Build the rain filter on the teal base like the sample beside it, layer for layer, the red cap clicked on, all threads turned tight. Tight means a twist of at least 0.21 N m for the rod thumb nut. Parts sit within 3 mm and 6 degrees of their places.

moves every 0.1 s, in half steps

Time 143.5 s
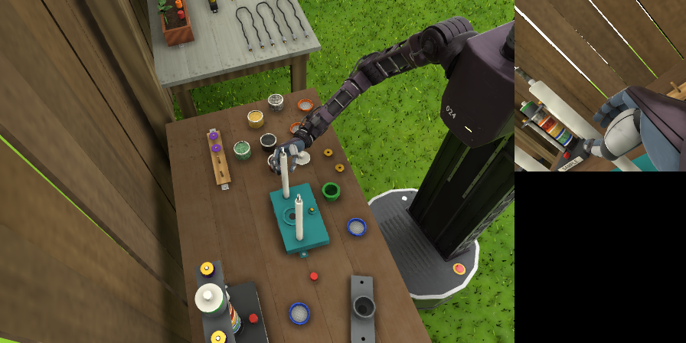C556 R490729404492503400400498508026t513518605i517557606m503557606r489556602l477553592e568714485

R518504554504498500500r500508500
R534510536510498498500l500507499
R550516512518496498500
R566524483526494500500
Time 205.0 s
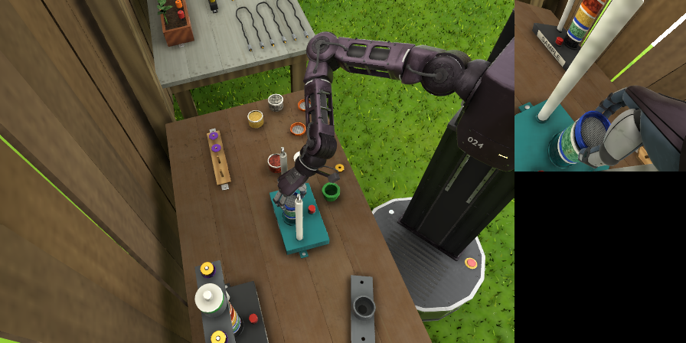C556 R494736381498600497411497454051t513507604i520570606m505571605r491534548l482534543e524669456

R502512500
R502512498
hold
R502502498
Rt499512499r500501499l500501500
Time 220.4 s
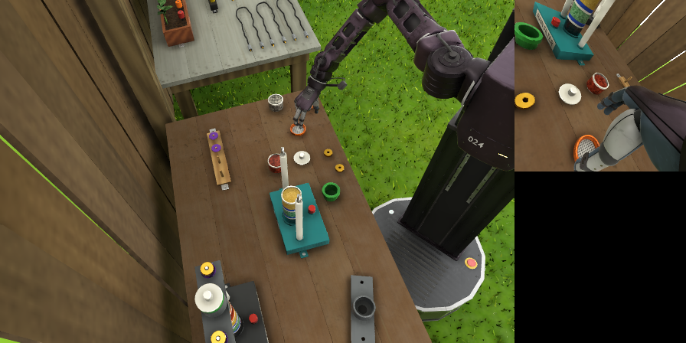C556 R513748470500600499424499435072t513497604i520582606m505582605r492534556l482533550e573654490

R501534602502508500500e524562502
R501534604502508500500
R501536600502508500500
R501536594502508500500
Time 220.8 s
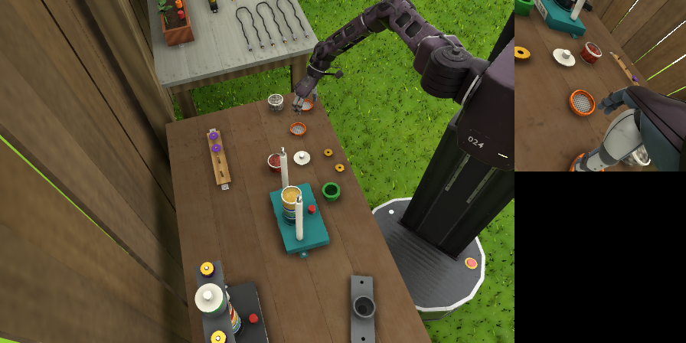C556 R513756492500600499421499439072t513497604i520582606m505582605r492534556l482533550e576668489

R501534568502506500500
R500528540502504500500e486554482
R500516518e496536486
R500504504502502500500e498514494
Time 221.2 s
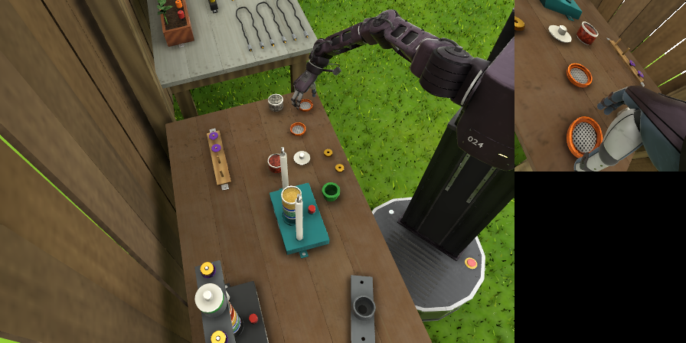C556 R513762502500600499419499441072t513497604i520582606m505582605r492534556l482533550e573679486

hold
R500498498
R500500498
R500512498
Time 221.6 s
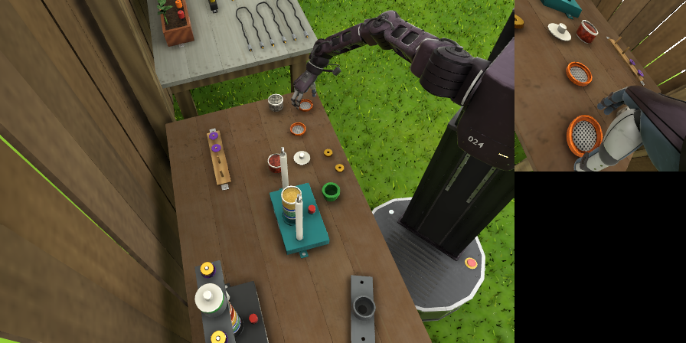C556 R513762503500600499419499442072t513497604i520582606m505582605r492534556l482533550e573679486

R500524498502500500500e494534486
R500524496e496538486
R502518496
R502512498
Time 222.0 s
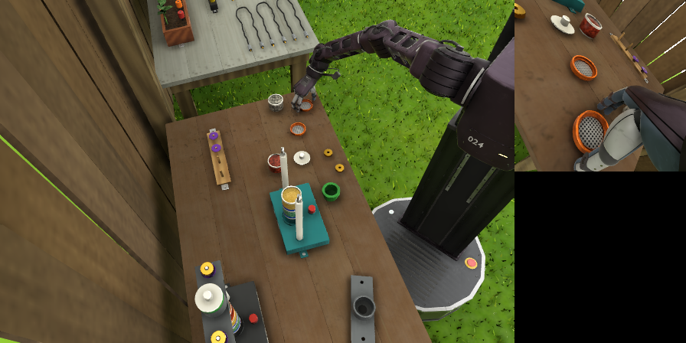C556 R513767503500600500419500442072t513497604i520582606m505582605r492534556l482533550e572685484

R500506498
hold
hold
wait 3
R502498496
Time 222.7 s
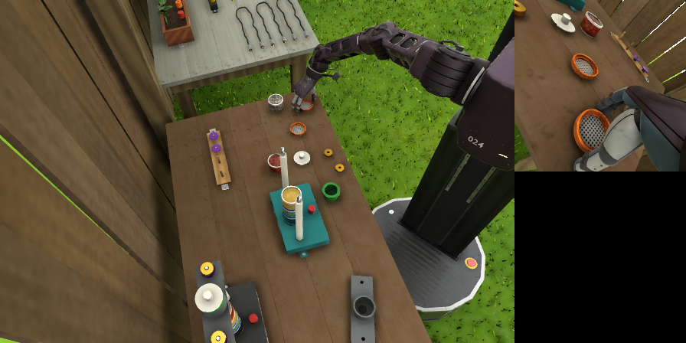C556 R513768503500600500419500442072t513497604i520582606m505582605r492534556l482533550e572686483

hold
R500498496
hold
R500498496
Rt500506500i500496499m500494500
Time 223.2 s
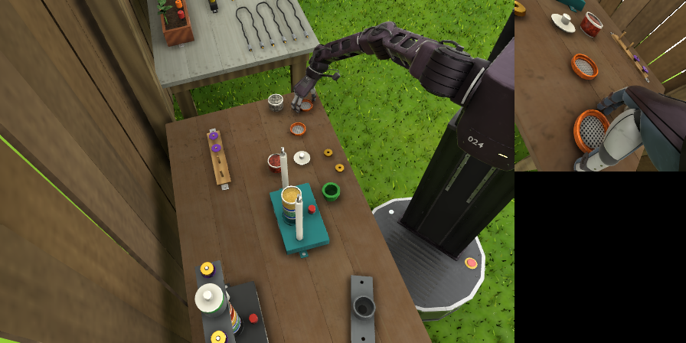C556 R513768503500600500419500442072t513497604i520581606m505582605r492534556l482533550e572686483

hold
Rt500505500i500496500m500494500
Rt500505500i500494500m500495500
Rt500505500i500493500m500495500
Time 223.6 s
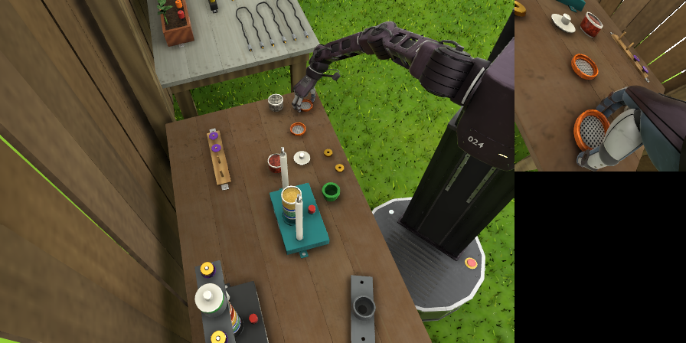C556 R513768503500600500419500442060t513503604i520576605m505575605r492534556l482533550e572686483

Rt500505500i500495500m500495500
Rt500501500i500494500m500495500
Rt500502500i500498500m500499500
Rt500508500i500497500m500498500r500500499
Rt500514500i499496500m500497500r500500497l500500498
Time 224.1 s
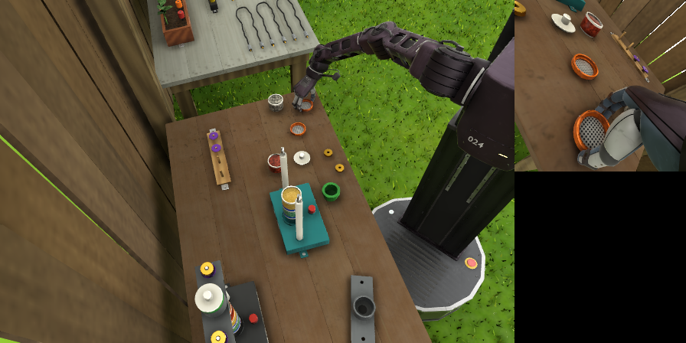C556 R513768503500600500419500442054t513505604i520571605m505571605r492534556l482533550e572686483

R500496496t501515499i499495500m500496499
R500482494i499493500m500494499
R500468488m500493499r500500498l501500498
R502458466500498500500r500500498e530460520
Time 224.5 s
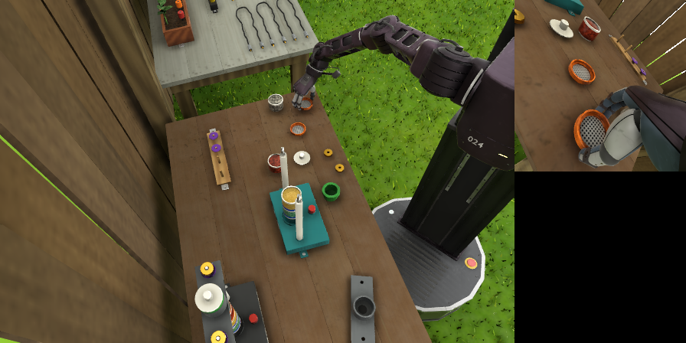C556 R513764502500600500419500442052t513507604i520571605m505572605r492534553l482533547e574682485

R499454442500496500500r500500498l500500498e532450522
R499454418500494500500r500500498l500500498e528440520
R499460402500494500500
R497464394500494500500r500500498l500500498
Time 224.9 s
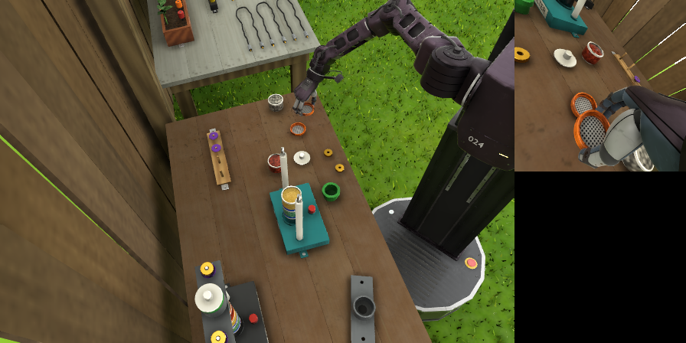C556 R513755484500600501421501439052t513507604i520571605m505571605r492534550l482533545e579670489

R497464392498494500500
R497466392498494500500
R495466394498494500500t500513499r499501499l500501499
R493466394500492500500
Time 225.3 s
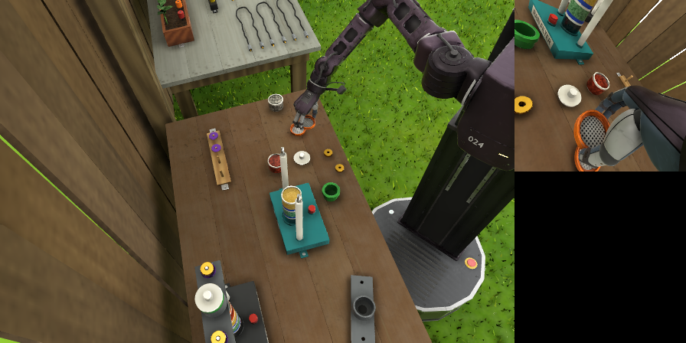C556 R512748465500600500423500436052t513507604i520571605m505571605r492534549l482533544e572656490

R493466396500492500500
R493466394500492500500
R495466396498494500500r500501499l500501500
R497464394498494500500
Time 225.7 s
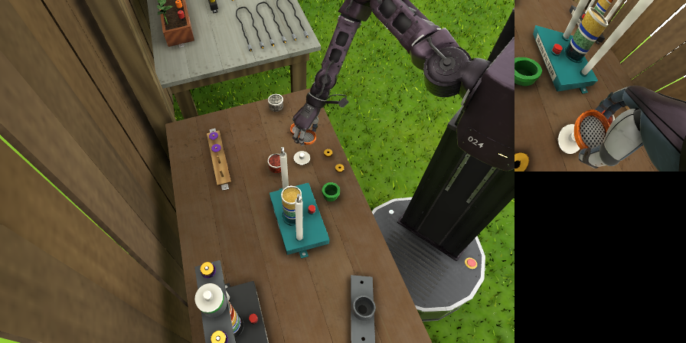C556 R510740440500600500427500431052t512507604i520571605m505571605r491535548l482535543e556642483

R499462398500494500500
R503462398500494500500
R507460396500494500500
R507458398500494502500
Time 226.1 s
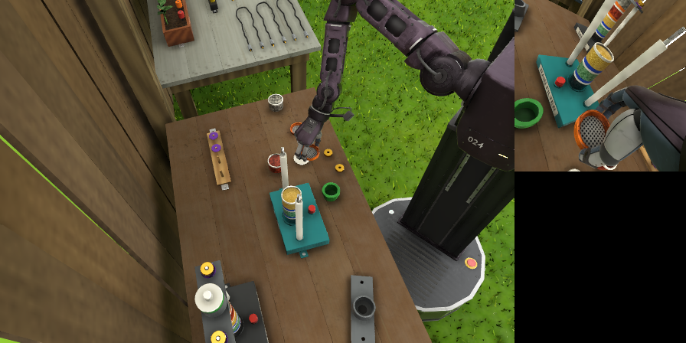C556 R511732419500600501430501429052t512507604i520571605m505571605r491535547l482535543e541633472

R505458398
R503458398e458486450
R497458398498502500500e460494452
R487458400498508500500e462502456
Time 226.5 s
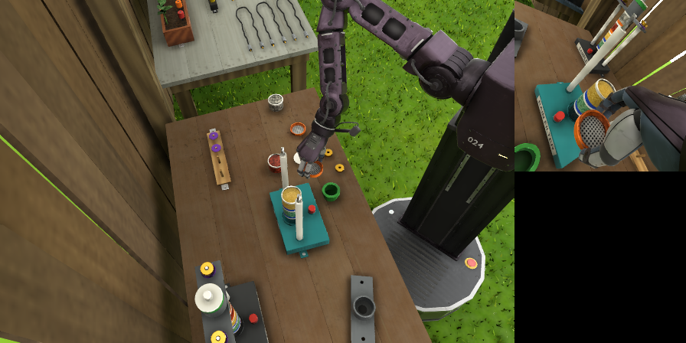C556 R511723398500600501430500429052t512507604i520571605m505571605r491535547l482535543e532630461

R477460404498514500500e462514456
R461470422498522500500e466522464
R447478440498530500500e468528464
R444490458498532502500e472526470
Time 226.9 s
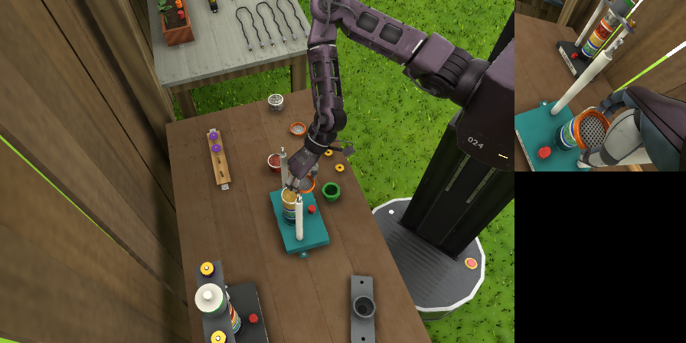C556 R503718385501600501420501440052t512507604i520571605m505571605r491535547l482535543e524633453

R446502472498530502500
R460512484498522502500
R476518492498512500500
hold
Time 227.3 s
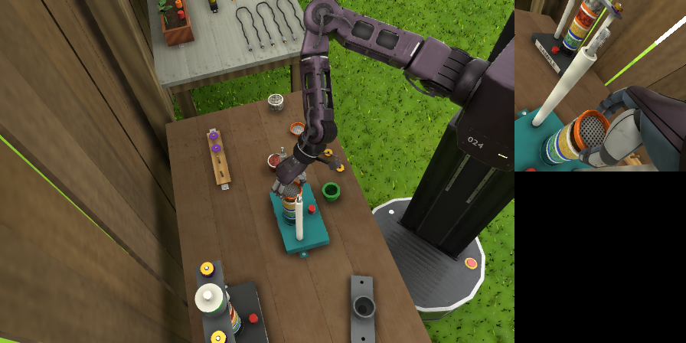C556 R494720381500600500411500454052t512507604i520571605m505571605r491535547l482535543e520637447

R500504498500502502500
hold
hold
hold
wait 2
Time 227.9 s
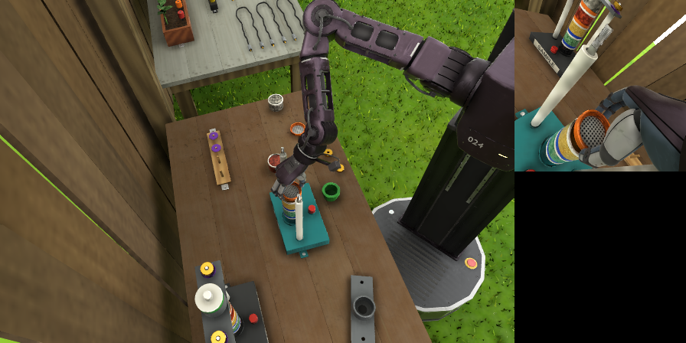C556 R494721381500600500411500455052t512507604i520571605m505571605r491535547l482535543e519638446

R502500502
hold
hold
hold
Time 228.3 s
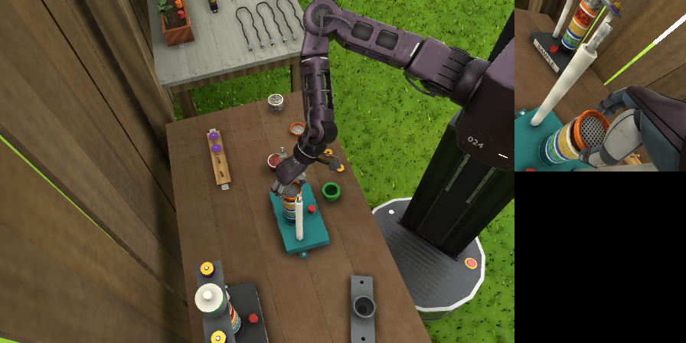C556 R494721381500600500411500454052t512507604i520571605m505571605r491535547l482535543e519638447

R502508498
R502516498
R500520498
R500518498
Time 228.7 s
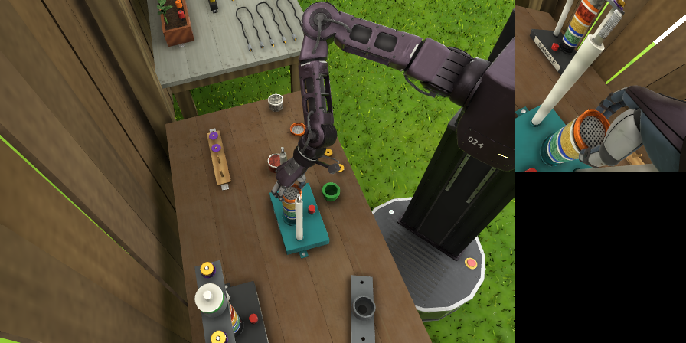C556 R494725381500600500411500455052t512507604i520571605m505571605r491535547l482535543e519639446

R502512498
R502506498
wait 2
Rt501510500i499494500m500495500r500501499
Rt500503500i500498500m500498500r500501500
R502500500500502500500t500499500i500501500m500501500r500499500
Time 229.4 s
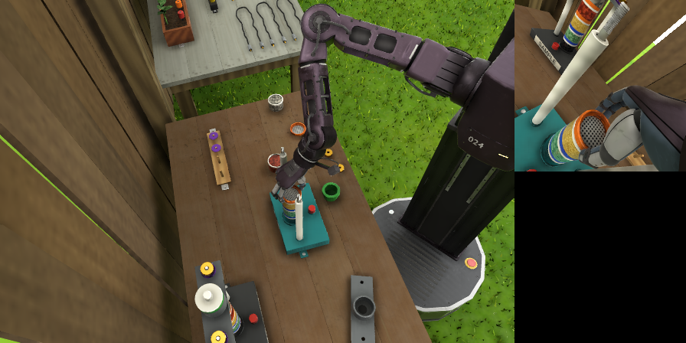C556 R494726381499600500411500454053t512506604i520571605m505571605r492536547l482535543e518640445

R502498500t500497500i500504500m500503500r500499500
R502484498500500498500t500495500i500505500m500505500
R498468498t500490500i500510500m500510500r500499503l500498502
R488454492500498500500t500493500i500507500m500508500l500499502
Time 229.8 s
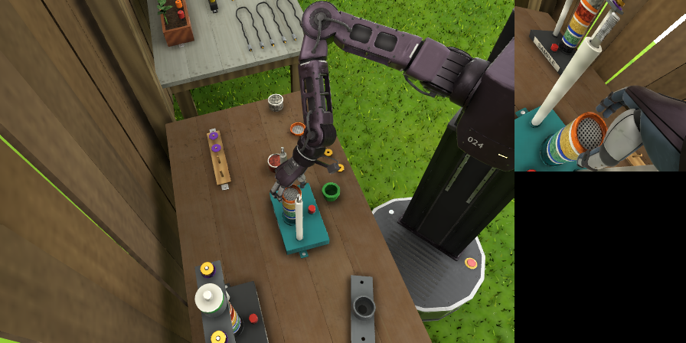C556 R494723381500600500411500455061t512502604i520576605m505575605r492535547l482535543e519639446

R474450488r500499506l500498505
R448458488
R428470497t500501500l500500503
R420480521r500500502l501500501e504472484
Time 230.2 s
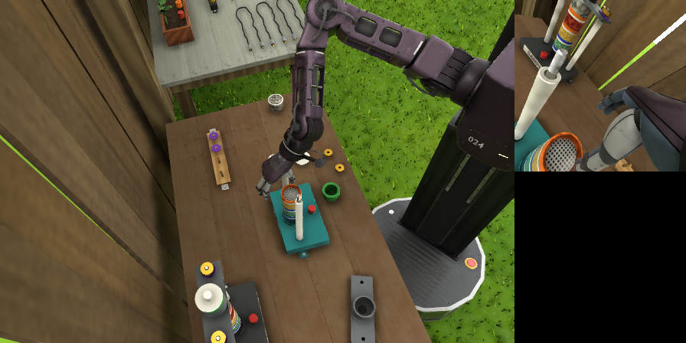C556 R486715379500600500411500454073t512496604i520581605m505582605r492534553l482533548e520631443

R426488547l501500501
R443496571
R465506582500498502500r500500501l500500501
R495522588l500500501
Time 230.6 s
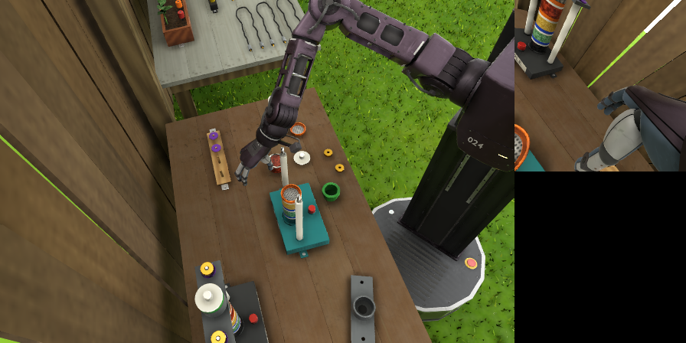C556 R471713390500600500411500454072t512497604i520581605m505582605r492534555l482533549e523628447

R521536584502500500500
R539550578502502500500
R547560576502504500500
R545570572500504500500
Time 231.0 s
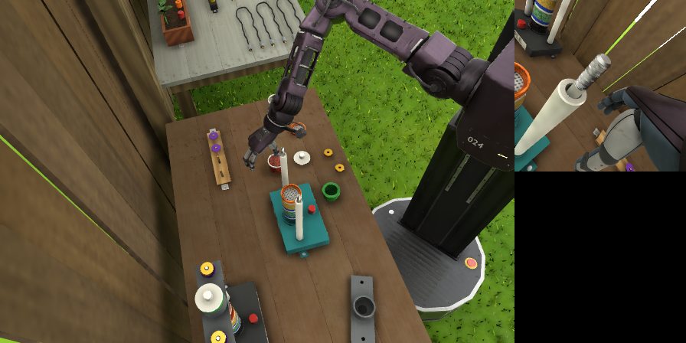C556 R477723410500600500411500455072t512497604i520581605m505582605r492534555l482533550e529635460

R539576572500504500500
R527580570502504500500
R519584570502504500500
R511584564502504498500
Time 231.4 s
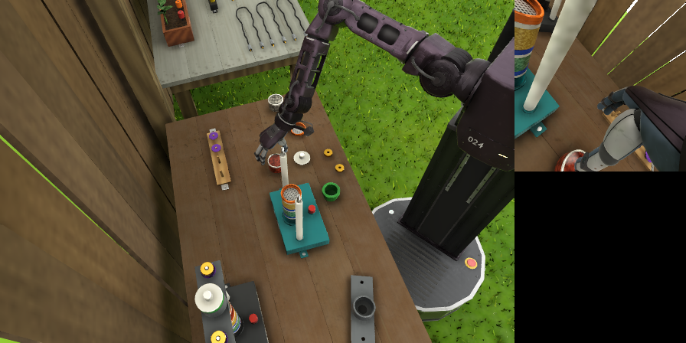C556 R482740425499600499410499457072t512497604i520581605m505582605r492534555l482533550e532645467

R507580558
R502564542502502500500
R502544522
R502524508
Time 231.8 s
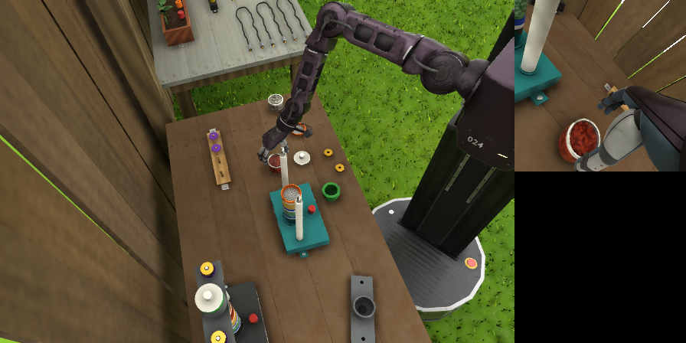C556 R483753433500600499409500458072t512497604i520581605m505582605r492534555l482533550e532654468

R502508502
hold
hold
R500518498
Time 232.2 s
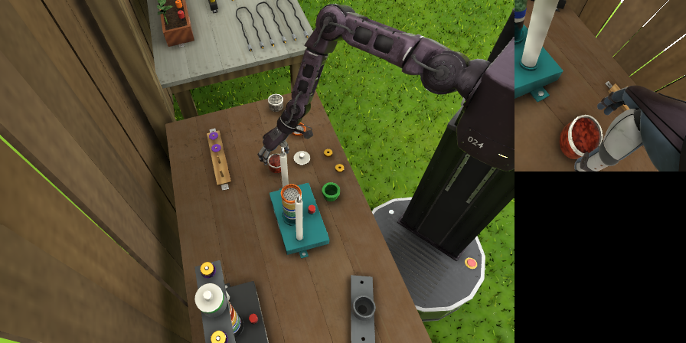C556 R483755434500600500409500458072t512497604i520581605m505582605r492534555l482533550e531655467

R500538498
R500538498
R500524498
R502512498
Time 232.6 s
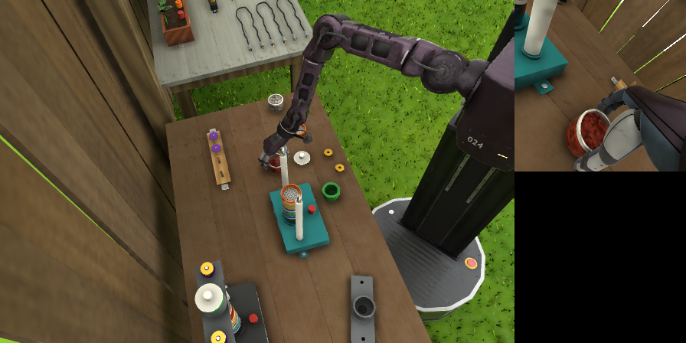C556 R483762434500600500409500458072t512497604i520581605m505582605r492534555l482533550e529660465

R502504498
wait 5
R500498498
hold
hold
Rt500505500i500496500m500495500
hold
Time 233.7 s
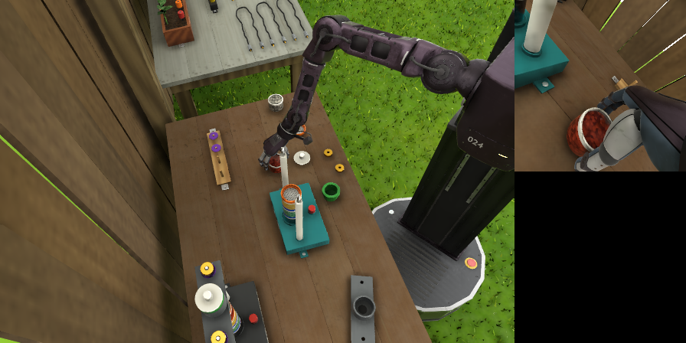C556 R483762434500600500409500458070t512498604i520581605m505581605r492534555l482533550e529660465

Rt500505500i500496500m500495500
Rt500505500i500496500m501495500
Rt500505500i500496500m501495500
Rt500505500i500496500m500495500
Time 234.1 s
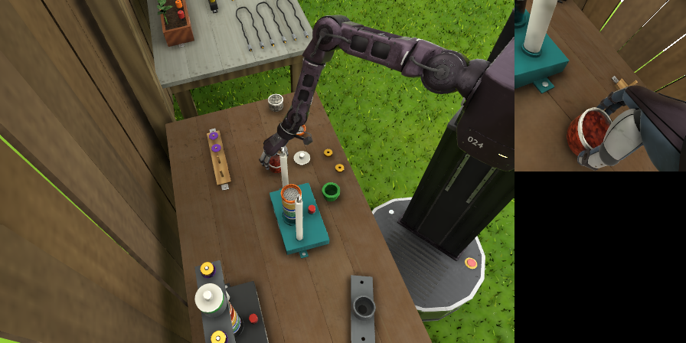C556 R483762434500600500409500458059t512504605i520576605m505575605r492534555l482533550e529660465

Rt500505500i500496500m500495500
Rt500499500i500495500m500499500
Rt500501500i499500500
Rt500506500i500499500m500498500r500500499
Rt501512500i500497500m500495499r500500498l500500498
Rt501514499i500495500m500494499r500500497l501500498
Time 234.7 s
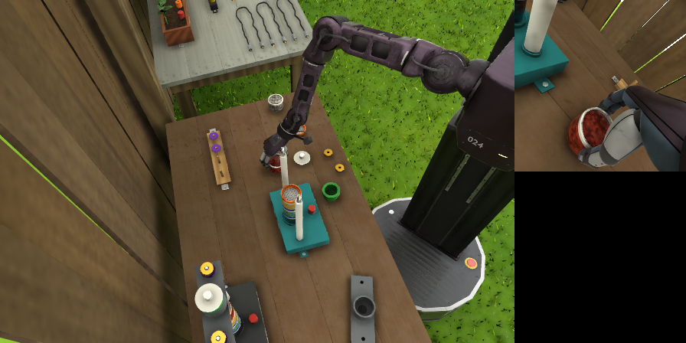C556 R483762434500600500409500458053t512507605i520573605m505572605r492534555l482533550e529660465

R500496496
R500482496i499493500m500493499r500500498l501500498
R500464494r500500498
R498442484r500500498l500500498
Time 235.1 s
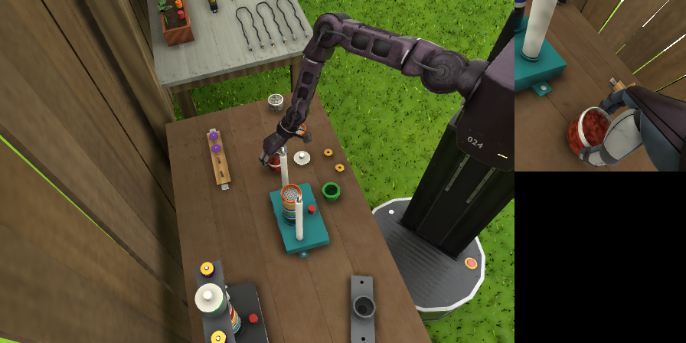C556 R483759434500600500409500459052t513508604i520572605m505572605r492533552l483533547e530658466

R494420470500496500500r500500498l500500498
R488410458500494500500
R484408450500494500500i500494500r500500498l500500498
R484410448500494500500
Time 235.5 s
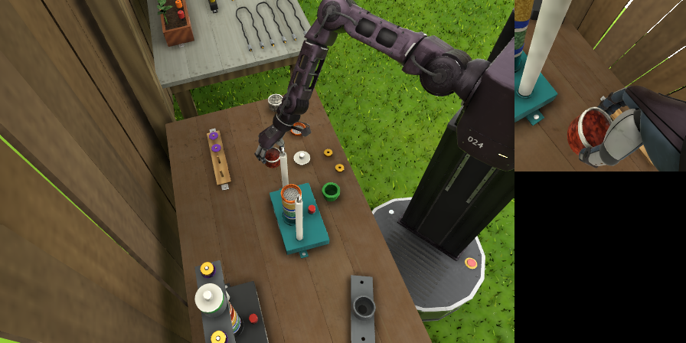C556 R480741426500600500410500456052t513507604i520572605m505572605r492533550l482533545e532647467

R482412446500494500500
R479410442500494500500r500501499l500501499e488434466
R479414438e484432454
R475420430
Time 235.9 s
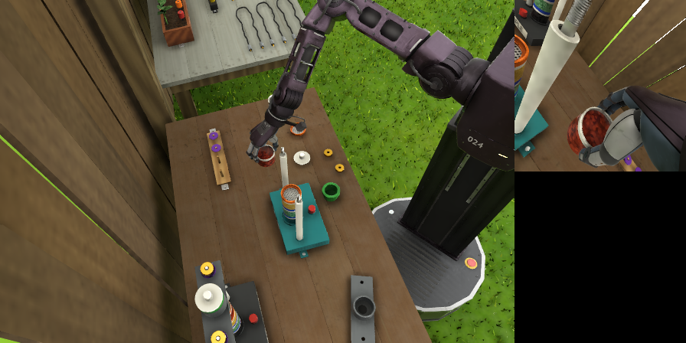C556 R476725417500600501412500453052t513507604i520572606m506572605r492534548l482533544e530633461

R475430424498498500500
R479442414r499501499l500501499
R487454408
R503466412500502502500
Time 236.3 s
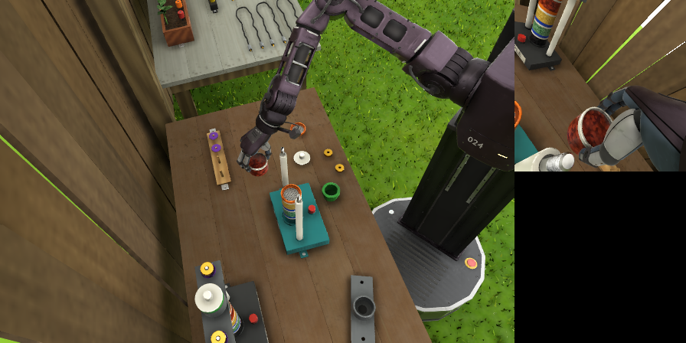C556 R471711398501600500412501452052t513507604i520572606m506572605r491535547l482535543e525625449

R523476422e486500472
R551486438498502500500t500512499r500501499e492506490
R574494451498502500500e498510506
R584506467
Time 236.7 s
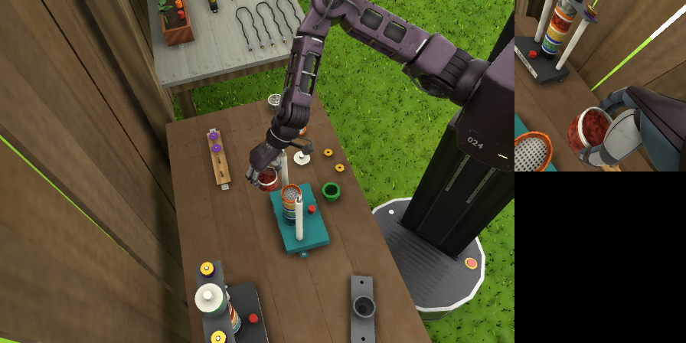C556 R478708385500600501412501453052t513507604i520572606m506572605r491535547l482535543e523626446

R584514479498502500500
R562520489
R536524494
R516516496
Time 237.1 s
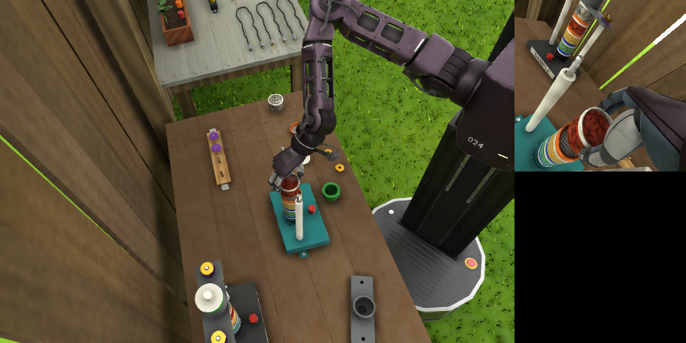C556 R493712381500600500411500454052t512507604i520572606m506572605r491536547l482535542e522632449

R506504498
hold
hold
hold
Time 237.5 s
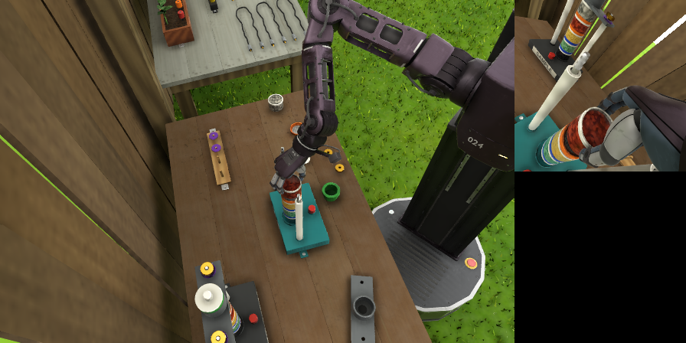C556 R494713381500600500411500454052t512507604i520572606m506572605r491536547l482535542e522632449

hold
R502500498
R502502500
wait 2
R502498498
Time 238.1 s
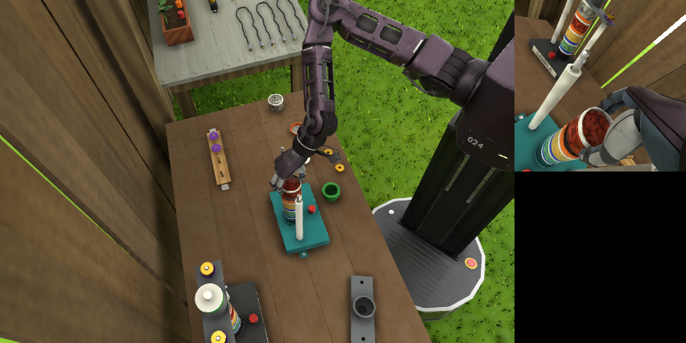C556 R494713381500600500411500454052t512507604i520572606m506572605r491536547l482535542e522633449

hold
R502502498
R504512500
R504518500
R502518500
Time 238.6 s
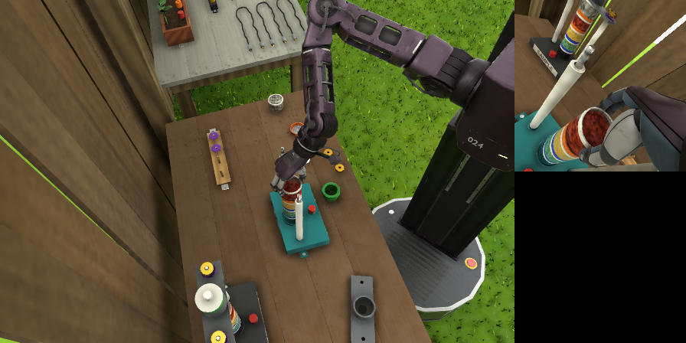C556 R494716381500600500411500454052t512507604i520572606m506572605r491536547l482535542e521635449

R502514498
R502508498
R502504498
hold
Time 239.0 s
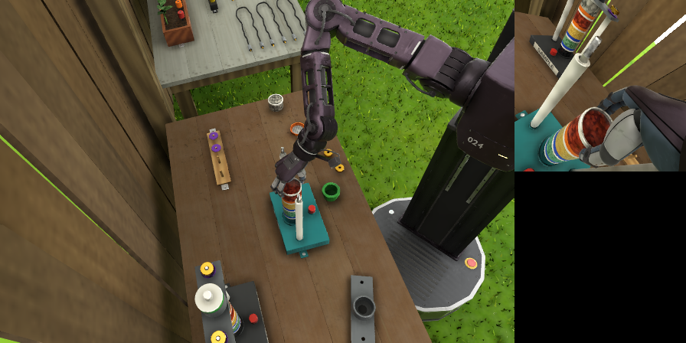C556 R494718381500600500411500454052t512507604i520572606m506572605r491536547l482535542e521636448

hold
hold
Rt501506500i499497500m500497500
R502500500502502500500t499500500i500499500m500499500
R502498500t500498500i500502500m500502500
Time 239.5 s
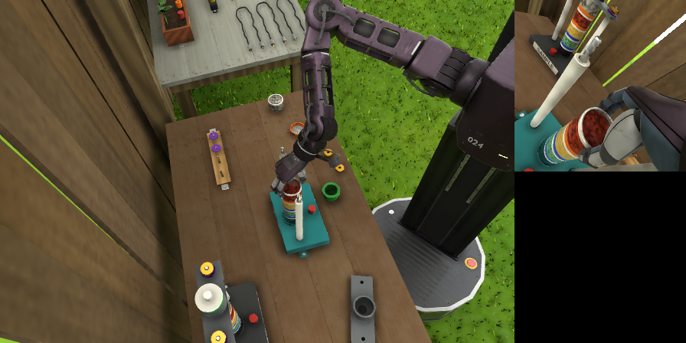C556 R494718381500600500411500455054t512506604i520572605m506572605r491536547l482535542e521636448

R502496498500502500500t500496500i500505500m500504500
R500484498t500491500i500509500m500510500r500500501l500500501
R496470500500498500500r500498505l500498504
R482460500m500505500r500499504l500499503e512464502
